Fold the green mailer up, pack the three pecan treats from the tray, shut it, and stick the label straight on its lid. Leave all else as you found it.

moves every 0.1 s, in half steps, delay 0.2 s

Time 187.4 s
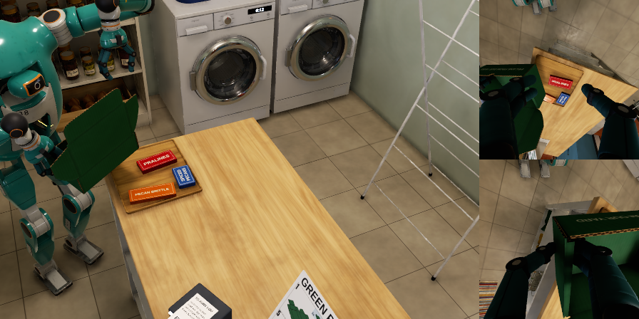C541 R358768545522593528558464573004t500489646i512510646m488510646e275730508 L399723618505599484575506566070t500544646i512457647m488458647e410696694

B500490505
B500492504
Rt500522489m500478488 B500494503
B500495502
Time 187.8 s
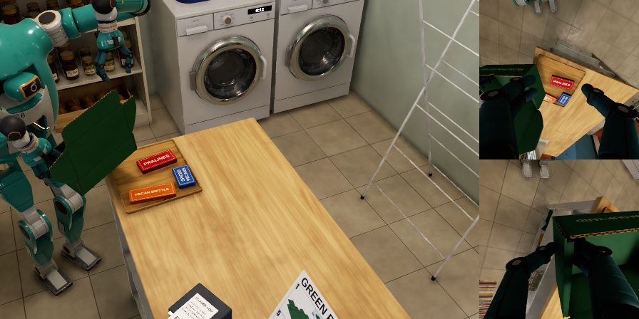C541 R357768543522593529557464574004t500489646i512510646m488510646e274730504 L397724616506599485574506567070t500544646i512457647m488458647e407696693

B500496502
B500497502
hold
hold
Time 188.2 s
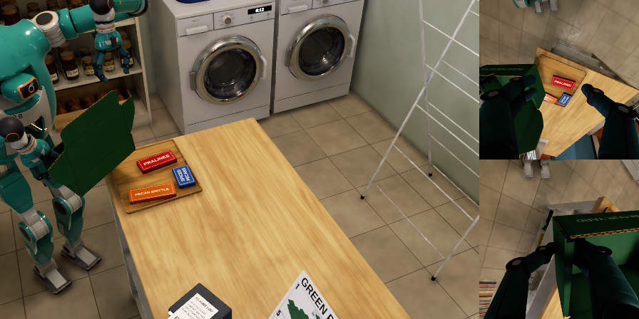C541 R356768542522593529556464575004t500489646i512510646m488510646e274730502 L396724615506599485574506567070t500544646i512457647m488458647e405696692

B501498501
B502496503
B502494505
B503493506
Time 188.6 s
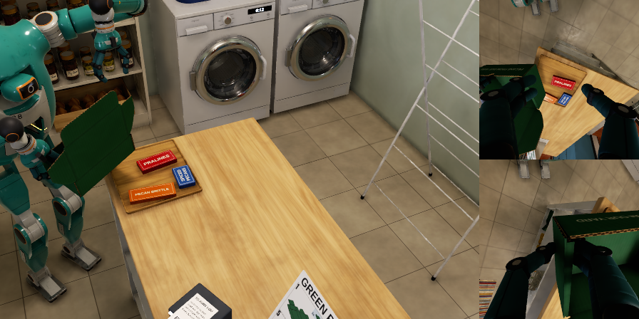C541 R356768542522593529556464575004t500489646i512510646m488510646e274730501 L395724615506599484573506568070t500544646i512457647m488458647e404696691

B504491507
B505489509
B506487511
B507485513
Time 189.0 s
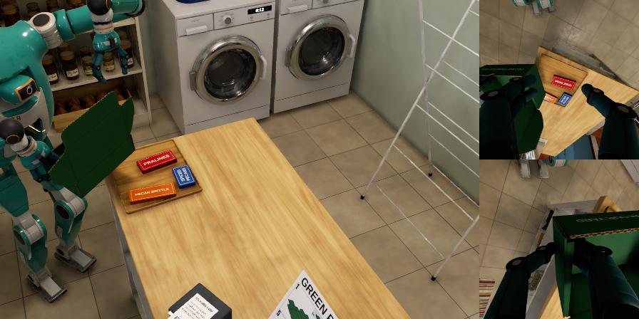C541 R357768539521593529554464576004t500489646i512510646m488510646e275730498 L395723614506599485572506569070t500544646i512457647m488458647e402696690

B507483514
B508481515
Rt500523488i500481491m500479488 B509480516
B510479518
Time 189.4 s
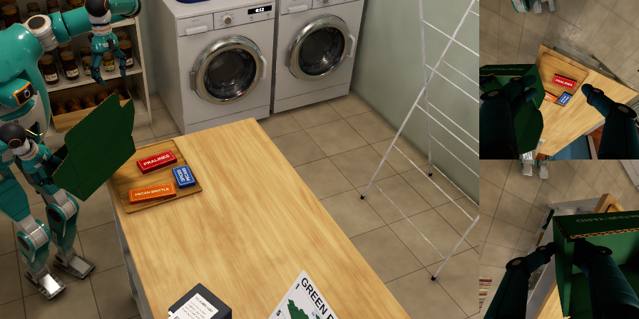C541 R359768535520593530552464578004t500489646i512510646m488510646e279730491 L394724611507599485569506572070t500544646i512457647m488458647e399696688

B510477519
B511475521
B512474522
B512472523
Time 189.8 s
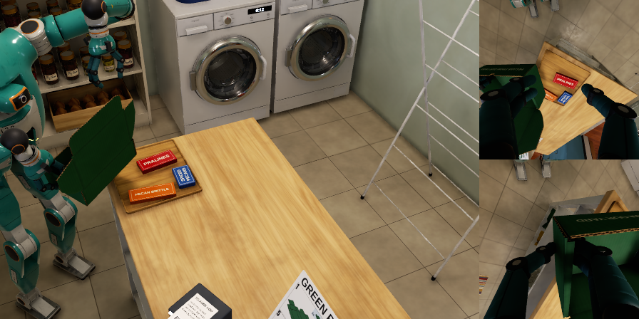C541 R362768529518593531547464580004t500489646i512510646m488510646e284730480 L393724607507599485566506575070t500544646i512457647m488458647e393696684

B513471524
B514469526
B514468526
B515467527
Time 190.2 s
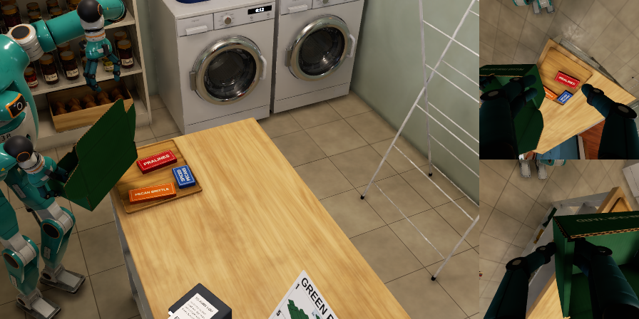C541 R366768522516593532542464584004t500489646i512510646m488510646e292730468 L391724602508599486560506580070t500544646i512457647m488458647e386696678

B515467528
B516466529
B517465530
B517464531
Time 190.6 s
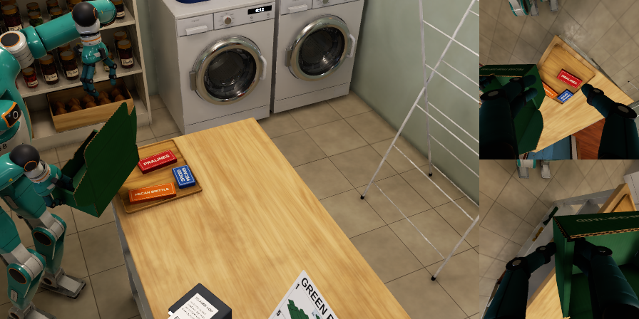C541 R372768513513593533534464587004t500489646i512510646m488510646e303730453 L390723595510599487553506584070t500544646i512457647m488458647e379696671

B517462531
B517462531
B517462532
B518461533
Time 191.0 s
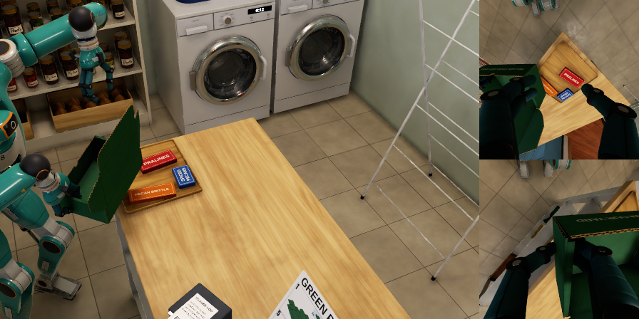C541 R379768505510593535526464590004t500489646i512510646m488510646e316730438 L390724588511599487545506589070t500544646i512457647m488458647e372696662

B518461533
B518461533
B518460533
B519460533
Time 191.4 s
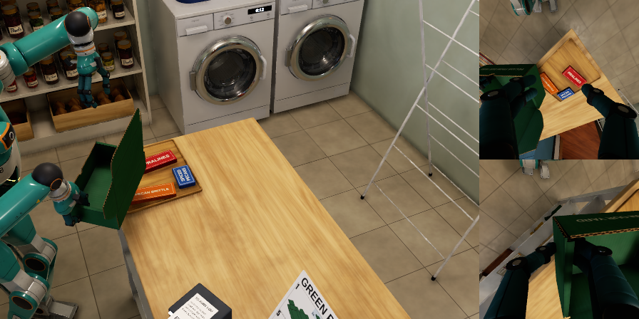C541 R388768496507593535517464592004t500489646i512510646m488510646e332730424 L390723580512599489536506593070t500544646i512457647m488458647e364696652

B519460534
B518460534
B518460533
B518460533
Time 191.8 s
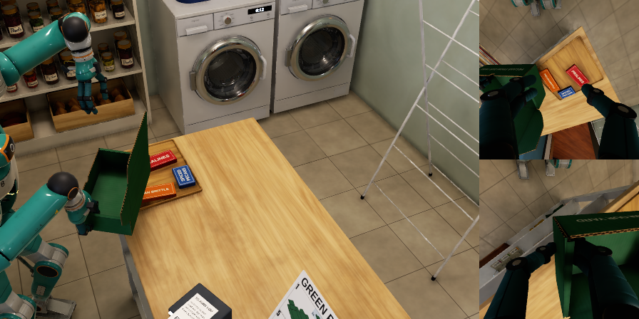C541 R397768489503593536508464593004t500489646i512510646m488510646e349730411 L391723572513599490526506596070t500544646i512457647m488458647e358696642

B518461533
B518462532
B517463531
B517463531
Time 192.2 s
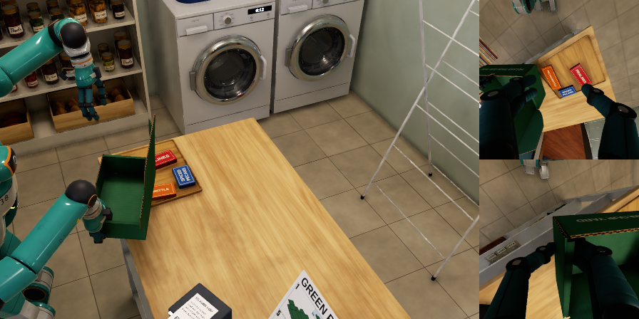C541 R407768482499593536498464593004t500489646i512510646m488510646e368730400 L393723564514599491516506598070t500544646i512457647m488458647e353696630

B517463531
B517463530
B516464529
Rt500524487m500480489 B515466528
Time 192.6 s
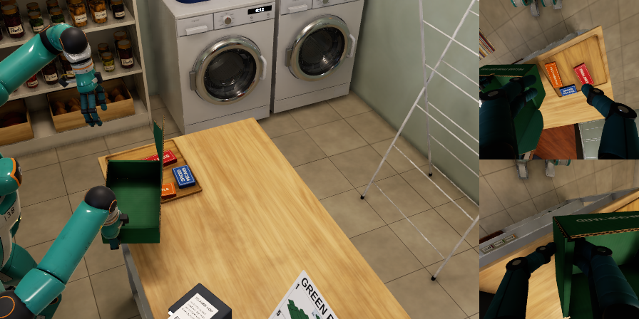C541 R418768477496593536489464593004t500489646i512510646m488510646e386730391 L396723557515599493507506600070t500544646i512457647m488458647e350696619

B515467528
B515469527
B514469526
B513471525
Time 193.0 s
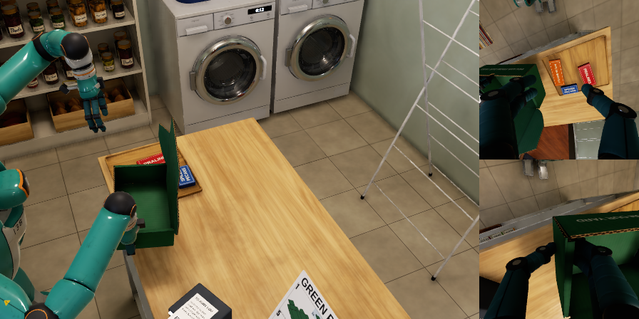C541 R428768472493593535481464591004t500489646i512510646m488510646e403730384 L399723550515599494498506600070t500544646i512457647m488458647e347696608

B513472524
B512473522
B511474521
B511476520
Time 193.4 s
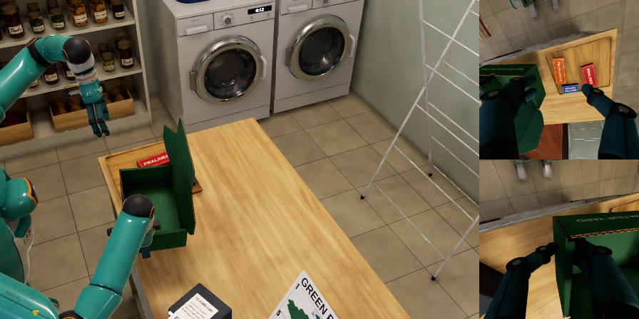C541 R437768470490593535474464590004t500489645i512510646m488510646e419730380 L402723545516599495490506599070t500544646i512457647m488458647e346696599

B510478518
B509480517
B508481516
B507483514
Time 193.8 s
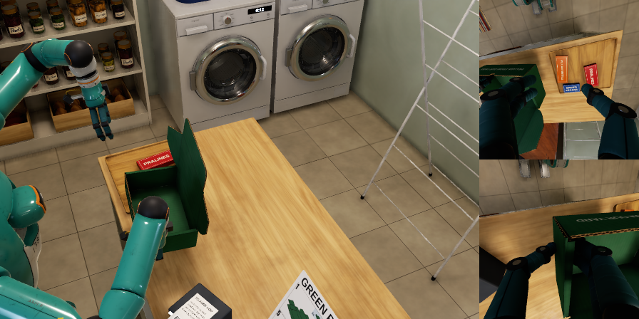C541 R445768468488593534468464588004t500489645i512510646m488510646e435730377 L405724541516599496484506598070t500544646i512457647m488458647e346696590

B507484513
B506486512
B505488510
B504490508
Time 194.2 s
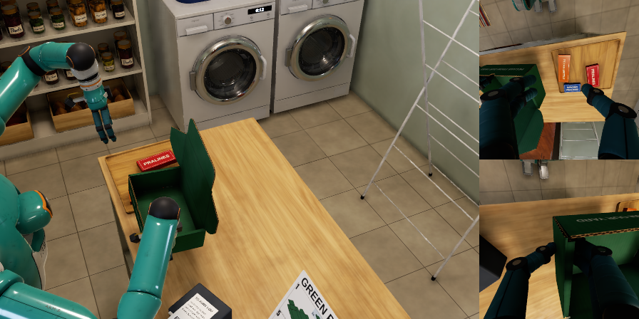C541 R450768467486593533464464586004t500489645i512510646m488510646e443730376 L406723538516599497479506598070t500544646i512457647m488458647e345696585

B504492506
B503494505
B502496504
B501498502
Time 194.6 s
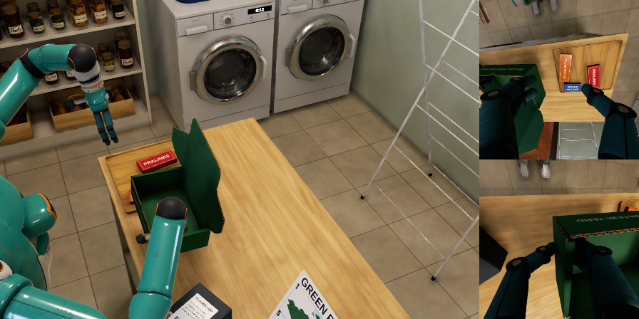C541 R452768466486593533463464585004t500489645i512510646m488510646e447730375 L408723537516599497477506597070t500544646i512457647m488458647e346696582

hold
hold
R498508501498500497500t500528483i500479489m500477487 L505516516501498502500
R497516499495500491500t500531480i500476488m500475486 L510536533500494504500
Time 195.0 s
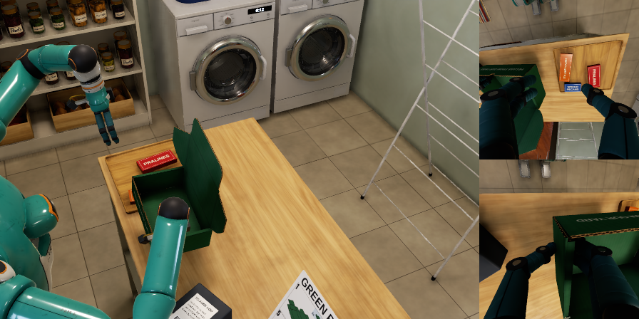C541 R453768466485593533462464585004t500489645i512510646m488510646e448730375 L408723537516599498477506597070t500544646i512457647m488458647e346696582

R496524500491500484500i500475487m500474485 L517556553499490505500
R496530500489498481500t500531480 L520570567500488507500
R493536500489498481500 L521578573501486509500
R495538499491500484500 L521578573502486508500
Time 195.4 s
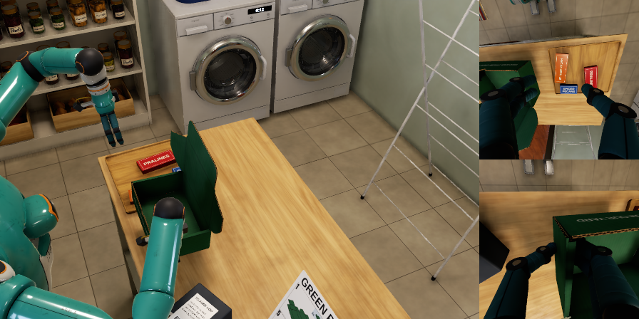C541 R453771466491595529460470587003t500490645i512510646m488510646e448730376 L410730543514599498472506596070t500544646i512457647m488458647e344700583

R497542499494500490500 L521578573501486506500
R500544500 L521576573501486506500
R500536500 L523576572502486508500
R500526500 L523576572502486508500
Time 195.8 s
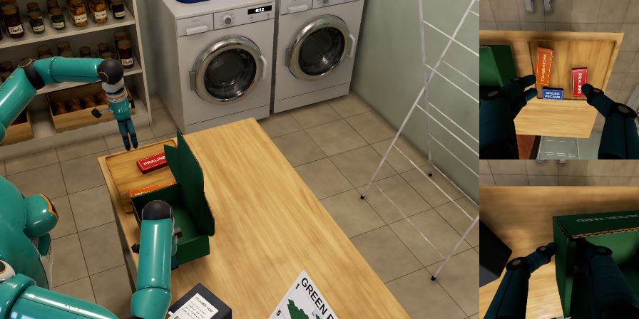C541 R452780466502598522456481588003t500490645i512510646m488510646e449733379 L415748560507600499462504592070t500544646i512457647m488458647e341707585

R500522500 L528576569501488506500
R500518500 L531574563500490504500e528526493
R500514500 L532558548
R499512498499500498500t500524486i500481491m500479489 L530538531
